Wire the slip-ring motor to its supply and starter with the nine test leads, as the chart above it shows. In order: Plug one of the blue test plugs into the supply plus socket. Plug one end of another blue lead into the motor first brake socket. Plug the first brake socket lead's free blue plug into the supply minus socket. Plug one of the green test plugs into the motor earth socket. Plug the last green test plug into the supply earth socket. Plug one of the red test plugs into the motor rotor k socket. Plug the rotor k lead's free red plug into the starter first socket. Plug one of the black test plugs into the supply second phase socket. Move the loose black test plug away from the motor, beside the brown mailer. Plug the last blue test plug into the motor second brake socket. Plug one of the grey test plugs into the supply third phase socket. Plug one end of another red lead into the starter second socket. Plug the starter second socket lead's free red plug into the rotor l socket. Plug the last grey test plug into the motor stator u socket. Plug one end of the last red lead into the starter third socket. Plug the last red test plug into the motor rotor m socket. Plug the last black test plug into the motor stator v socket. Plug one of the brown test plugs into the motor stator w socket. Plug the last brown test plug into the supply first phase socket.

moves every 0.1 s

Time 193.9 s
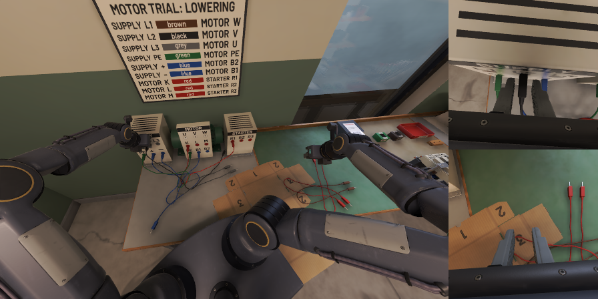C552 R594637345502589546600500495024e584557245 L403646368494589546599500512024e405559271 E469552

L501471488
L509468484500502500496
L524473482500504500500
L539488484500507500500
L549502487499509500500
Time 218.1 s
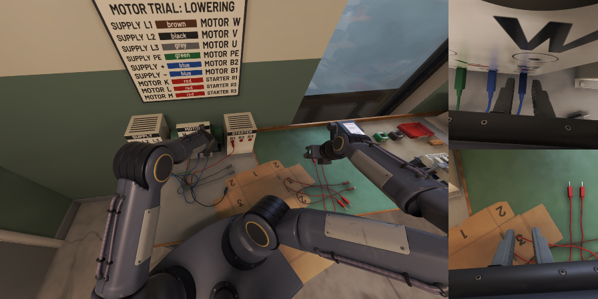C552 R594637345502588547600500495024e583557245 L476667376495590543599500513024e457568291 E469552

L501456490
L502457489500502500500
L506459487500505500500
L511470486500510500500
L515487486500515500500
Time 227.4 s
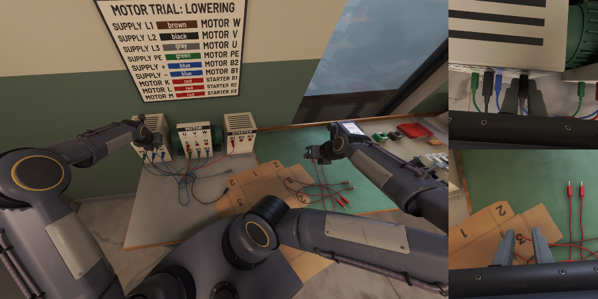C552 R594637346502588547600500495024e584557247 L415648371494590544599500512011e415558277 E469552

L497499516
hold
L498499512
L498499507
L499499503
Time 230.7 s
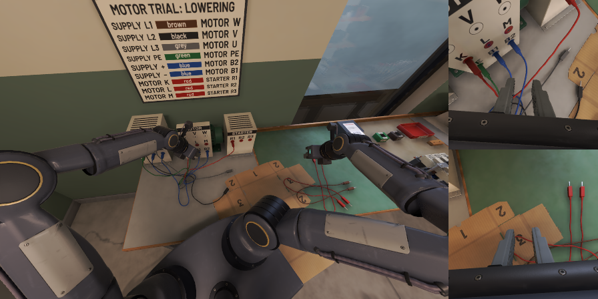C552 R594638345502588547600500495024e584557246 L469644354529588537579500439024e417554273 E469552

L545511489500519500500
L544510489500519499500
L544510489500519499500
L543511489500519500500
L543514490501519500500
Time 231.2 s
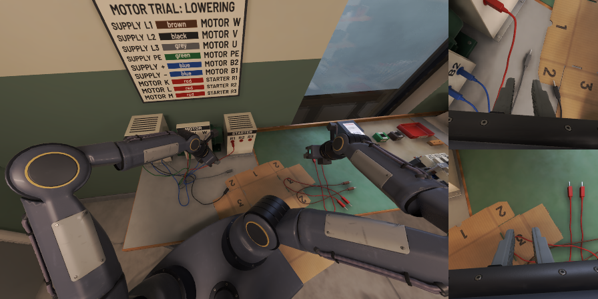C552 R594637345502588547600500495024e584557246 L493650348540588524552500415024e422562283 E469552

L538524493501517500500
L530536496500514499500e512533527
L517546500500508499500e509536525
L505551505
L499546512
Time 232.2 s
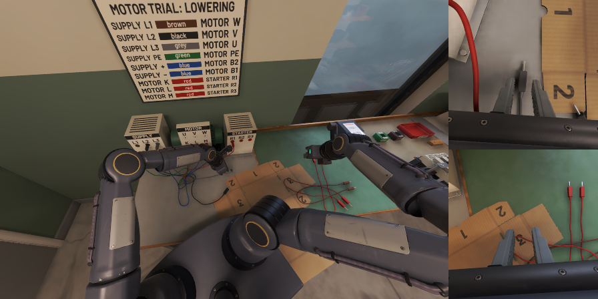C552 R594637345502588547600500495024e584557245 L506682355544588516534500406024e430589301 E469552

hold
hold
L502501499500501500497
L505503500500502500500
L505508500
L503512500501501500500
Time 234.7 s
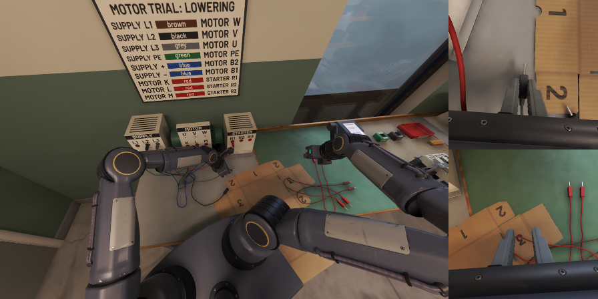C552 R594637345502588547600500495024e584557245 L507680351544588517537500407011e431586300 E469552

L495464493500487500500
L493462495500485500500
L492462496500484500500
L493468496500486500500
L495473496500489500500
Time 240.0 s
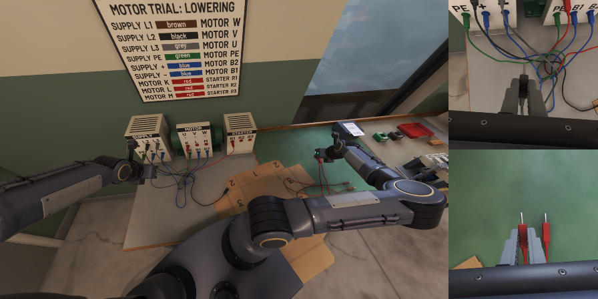C552 R634678374505588547600499490011e611593278 L426639327502588547600500495011e417537239 E469552

R491453493500499501500
R479456492500498501500
R467464490500497500500
R457471489500497500500
R451477490500496500500
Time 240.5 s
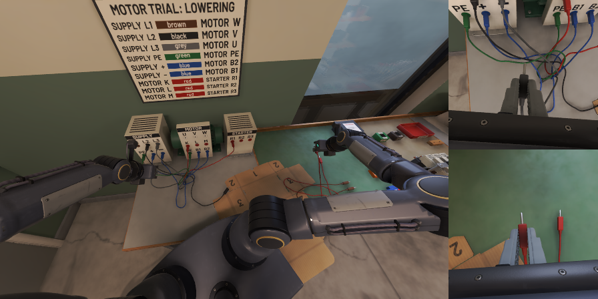C552 R621658370503588547600500494011e604575271 L426639327502588547600500495011e417537239 E469552

R449481490500496500500
R449482490500496501500
R449483491500496501500
R448485491500496500500
R446488492500497500500e478476501
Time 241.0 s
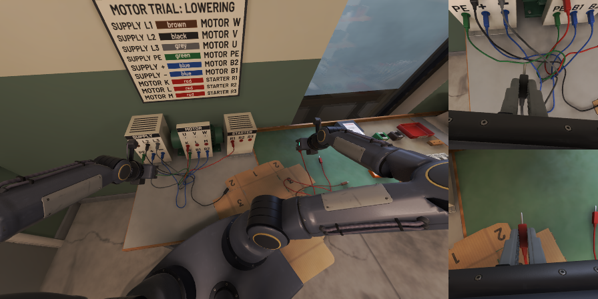C552 R591648365500588547600499501011e592558269 L426639327502588547600500495011e417537239 E469552

R445490493500497501500e477478503
R446493494500496501500e475477508
R446496495e472477513
R445498497501497500500e469477517
R446501498501497500500
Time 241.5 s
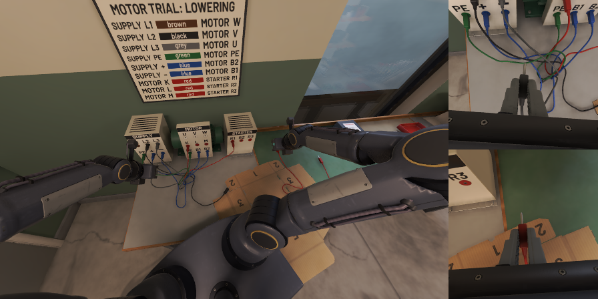C552 R562646363498588547600499507011e577545275 L426639327502588547600500495011e417537239 E469552

R447502498500497501500
R446503498500497501500
R446504499
R448506500500498500500
R455512506500497500500
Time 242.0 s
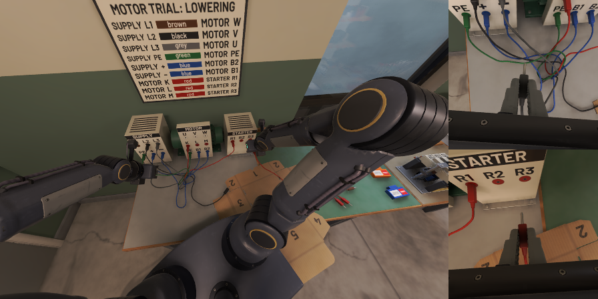C552 R534649364495588547599499511011e556536289 L426639327502588547600500495011e417537239 E469552

R463517514
R478519522
R490519526
R498512522501500501500
R499503514
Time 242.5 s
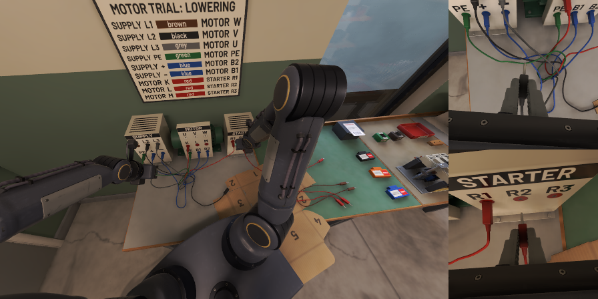C552 R526658375495588547599500512011e536538307 L427639327503588547600500495011e418537238 E469552

R500498506
R500499502
R500499500
hold
hold
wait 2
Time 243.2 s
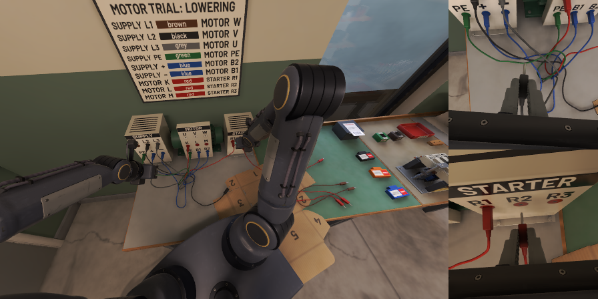C552 R525658376494588547599500512011e536539309 L427639327503588547600500495011e418537239 E469552

hold
R501499499
hold
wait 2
R499499502
R499499506
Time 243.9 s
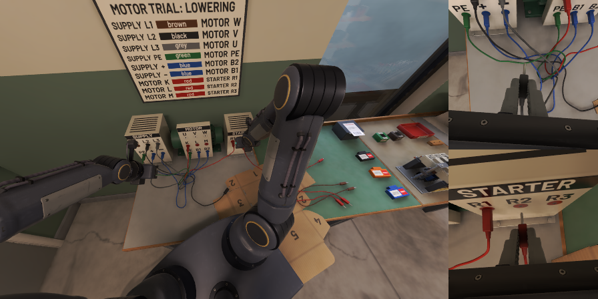C552 R525657377494588547599500512011e536539309 L427639327503588547600500495011e418537239 E469552

R499500508
R498500509
R498499510
R498499512
R498499514
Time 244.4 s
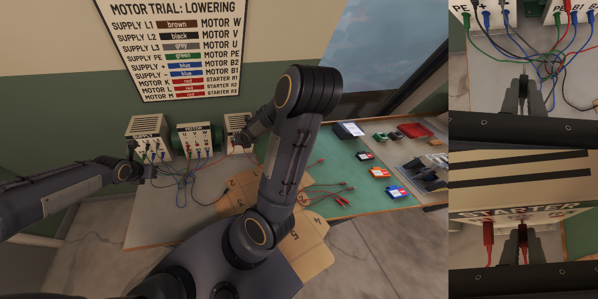C552 R525658383495588547599500512011e538541313 L426639327503588547600500495011e418537239 E469552

R498499516
R498500518
R498500518
R498499517 L500500501
hold
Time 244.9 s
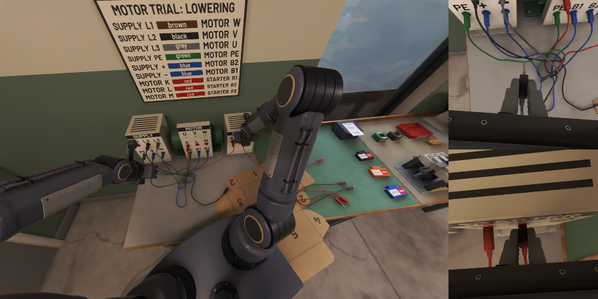C552 R524658385495589545599499512012e540542316 L426638327503588547600500495011e417537240 E469552

R499499512
R499499508
R500499503
R500499499
R500499499
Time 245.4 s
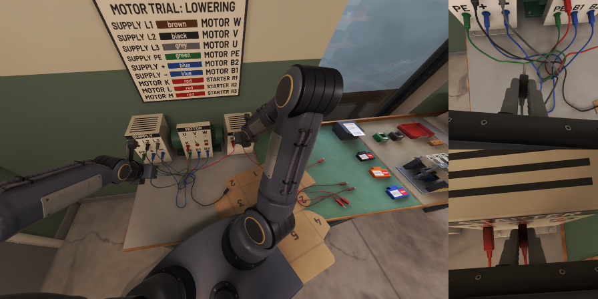C552 R525658383495588546599500512011e539541313 L426639327503588547600500495011e417537239 E469552

hold
hold
R500499499501500501513
hold
hold
hold
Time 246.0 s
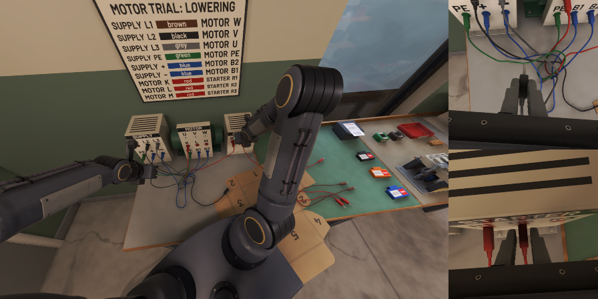C552 R525658384494588547599500512025e539541313 L426639327503588547600500495011e417537239 E469552

hold
hold
R500496498
R501492495
R504484490
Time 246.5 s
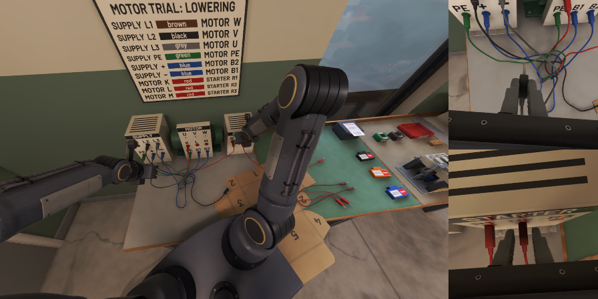C552 R525655382494588547599500512024e540540311 L426639327503588547600500495011e418537239 E469552

R509474484500502500500
R522477484500506500500
R539490489500511499500
R552502494500515499500
R555508497500516500500
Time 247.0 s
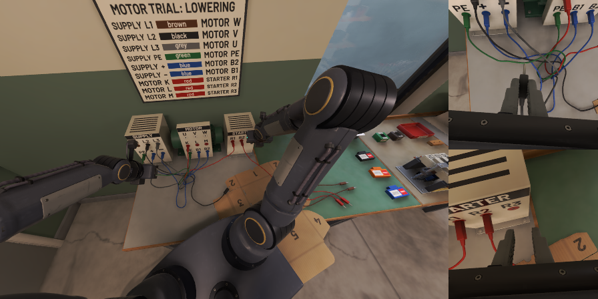C552 R543650377503588548600500495024e548537300 L426639327503588547600500495011e417537239 E469552

R557510497500517500500
R558510497500517500500
R557510497500516500500
R557510497500516500500
R557510497500517500500
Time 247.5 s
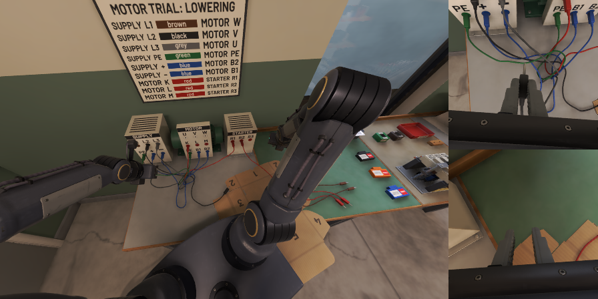C552 R574656376517588544593500464024e552540305 L426639327503588547600500495011e417537239 E469552

R557510497500517500500
R556510496500517499500
R557510496500517499500
R557510496500517500500
R556510495500516500500
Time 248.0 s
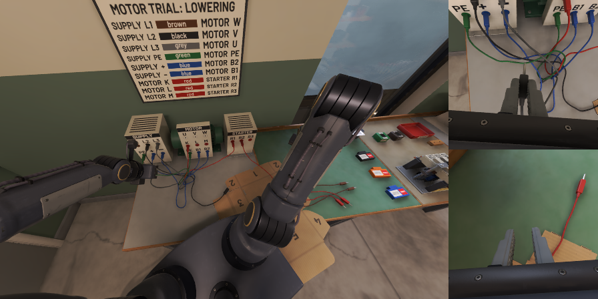C552 R600661374528588538580500440024e559546312 L426639327503588547600500495011e417537239 E469552

R557510495500516500500
R557510496500517500500
R554510496500517500500
R554511496500516499500e521524514
R548515497500514499500e522526514
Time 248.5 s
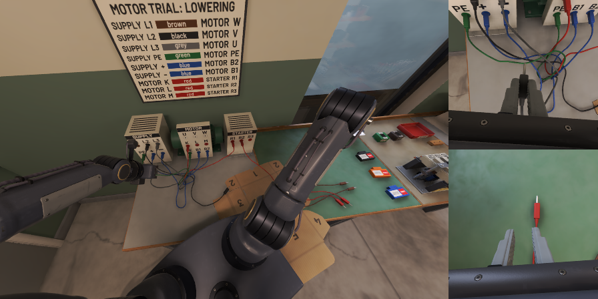C552 R630667373538589527558500419024e570557320 L426639327503588547600500495011e417537239 E469552

R540521499501510499500e520528515
R526522501501506500500
R514517501
R505509500
hold
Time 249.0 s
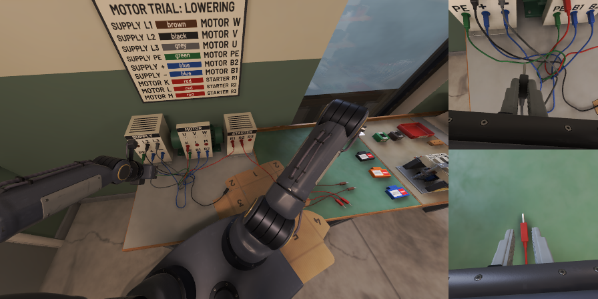C552 R643677373541588523549500413024e578568325 L426639327503588547600500495011e417537239 E469552

hold
R500499499
R500499499
R500502499500501500497
R502506500
R503512501
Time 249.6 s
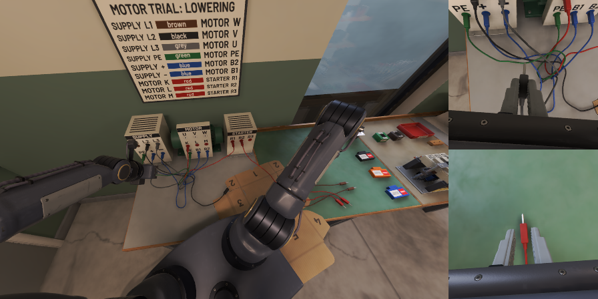C552 R644679373541588523549500413021e578570326 L426639327503588547600500495011e417537239 E469552

R503518501
R502520500
R501516499
R500509499
hold
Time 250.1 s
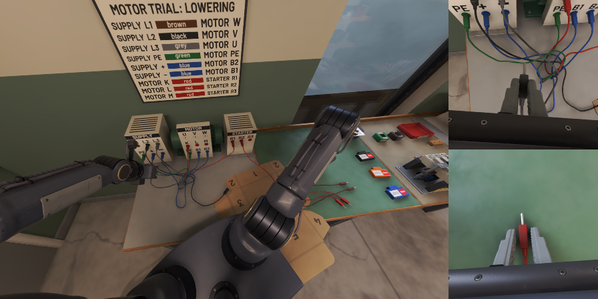C552 R645687374541588523549500413021e581576329 L426639327503588547600500495011e417537239 E469552

hold
hold
R500501499500500500479
hold
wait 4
R499498499
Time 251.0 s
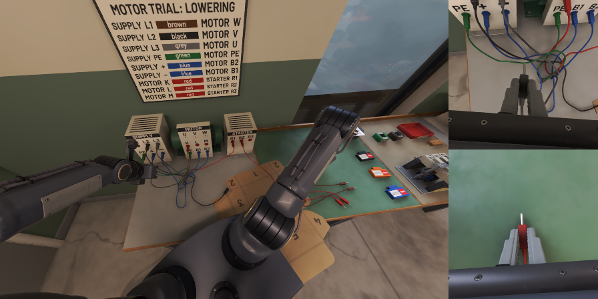C552 R645687374541588523549500413011e581576329 L426639327503588547600500495011e417537239 E469552

R499492498
R498481498
R497467497
R495457496
R493452496500499500500
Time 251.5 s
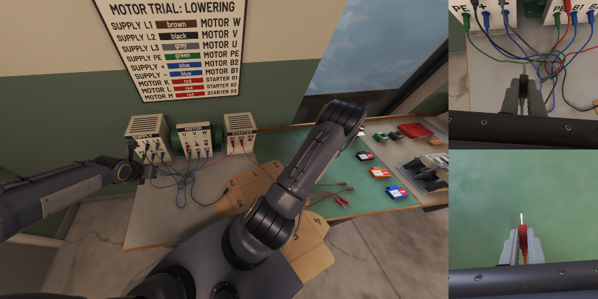C552 R643675373541588523549500413011e577567325 L426639327503588547600500495011e417537239 E469552

R485453494500497500500
R475457491500494500500
R464465489500490500500
R455472487500486500500
R450478486500485500500
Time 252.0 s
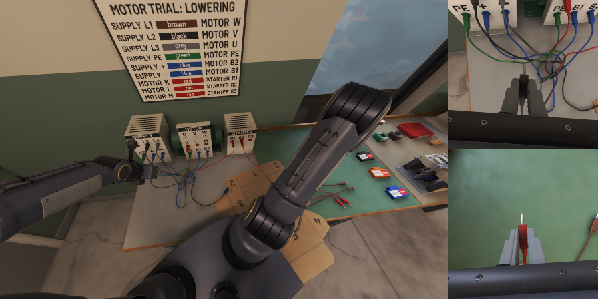C552 R628655369538588529561500421011e567549311 L426639327502588547600500495011e417537239 E469552

R449480485500485500500
R449481485499485501500
R448481486500485501500
R448482486500486500500
R446484486500486500500
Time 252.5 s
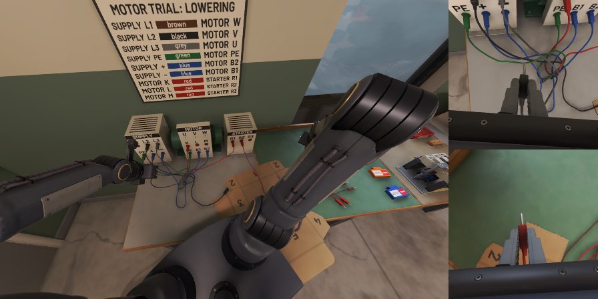C552 R601645362529588538580500440011e556537292 L426639327502588547600500495011e417537239 E469552

R446486487500487501500
R446488488500487501500
R445491489500488500500
R444493489500488500500
R443494490500489500500
